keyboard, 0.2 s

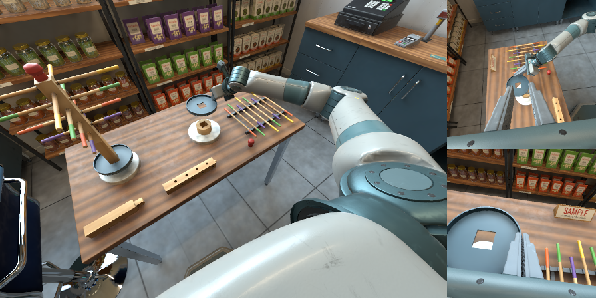R -45 501 717, -40 70 59, 83 0 56, 3. L -234 79 534, 53 76 37, 57 0 -82, 30. Base. Camera 1421, 0 79 62, 100 0 0

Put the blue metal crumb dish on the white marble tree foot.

R> f24 s24 q2 l1 x2
